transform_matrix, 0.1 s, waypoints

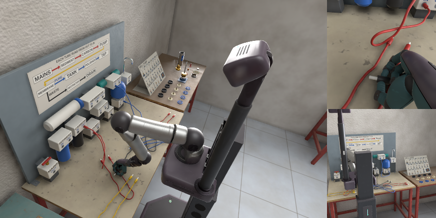R 434 75 -1, 18 47 -87, 93 -36 0, 0, tips 18 37 106, 19 58 106, 7 44 63, -10 41 57, -21 40 52. Base. Camera 44 754 1161, 19 -76 -62, -93 -35 14
matrix: 0.311 0.934 0.175 0.434 0.808 -0.357 0.469 0.075 0.500 -0.004 -0.866 -0.001; gripper: 0.000; thumb: 0.018 0.037 0.106; index: 0.019 0.058 0.106; middle: 0.007 0.044 0.063; ring: -0.010 0.041 0.057; little: -0.021 0.040 0.052
base: 0.000 0.000 0.000

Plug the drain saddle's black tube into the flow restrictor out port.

matrix: 0.313 0.934 0.175 0.433 0.806 -0.359 0.472 0.075 0.503 -0.007 -0.864 0.025; thumb: 0.023 0.067 0.081; index: 0.026 0.029 0.084; ring: -0.010 0.042 0.056
base: 0.000 0.000 0.001
